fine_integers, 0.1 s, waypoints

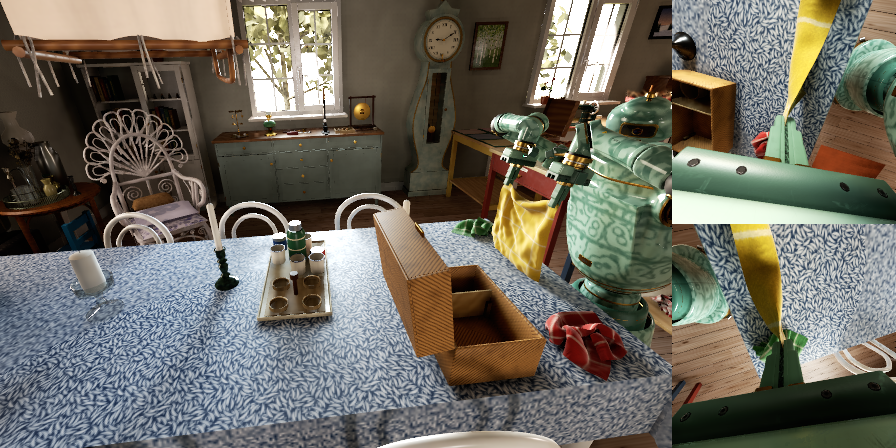R 422 -160 276, 22 0 -98, 98 1 22, 2. L 421 80 287, 22 0 -98, -98 -1 -22, 2. Base. Camera 1156 922 683, -6 -90 -44, -100 9 -3
42177,-16014,27561,20937,21171,2254,224,42079,8005,28660,-21087,20968,-2338,177,0,0,0

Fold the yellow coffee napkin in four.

42093,-16056,27493,20935,21188,2233,503,41981,7987,28620,-21096,20972,-2328,0,19,-9,0
